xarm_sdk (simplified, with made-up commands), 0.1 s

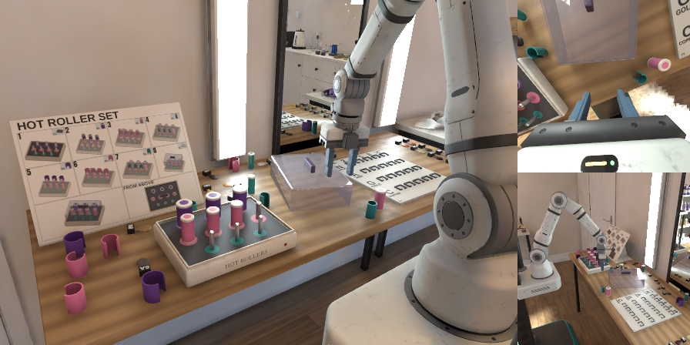R 473 -151 145, 1 0 -100, -38 -93 0, 48. Base. Camera -124 524 533, 74 -52 -41, -56 -83 3
arm.set_servo_cartesian([473.0, -150.9, 145.3, -179.7, -0.6, -22.1])
arm.set_gripper_position(373)
base.move(0.0, 0.0, 0.0)

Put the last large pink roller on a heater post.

arm.set_servo_cartesian([463.0, -203.7, 135.1, -180.1, -0.2, -25.6])
